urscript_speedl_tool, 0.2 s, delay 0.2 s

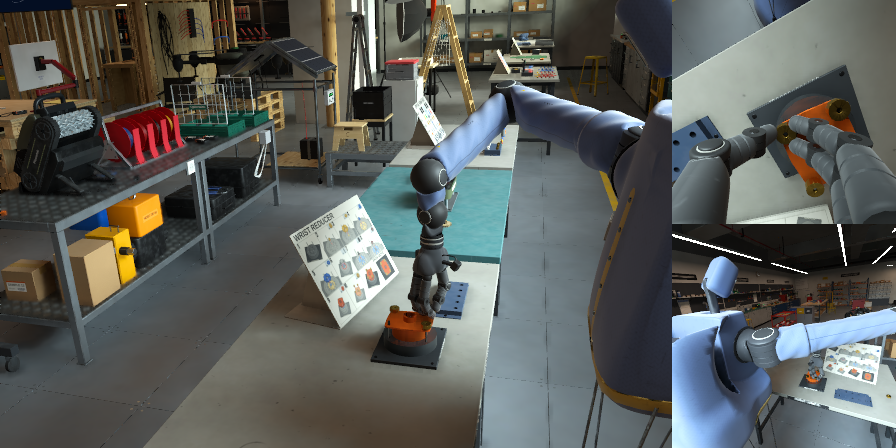R 216 770 1470, -1 100 0, -73 -1 -68, 14, tips 0 -20 177, 15 15 177, -15 18 178. Base. Camera 871, -2 33 94, 100 5 0

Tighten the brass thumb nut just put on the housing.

speedl(in_tool([0.002, 0.000, -0.001, 0.00, 0.01, 0.17]), a=5)
rq_move(232)
set_thumb([0.000, -0.041, 0.011])
set_index([0.000, 0.025, 0.005])
set_middle([0.000, 0.035, 0.005])
set_base([0.000, 0.000, 0.00])
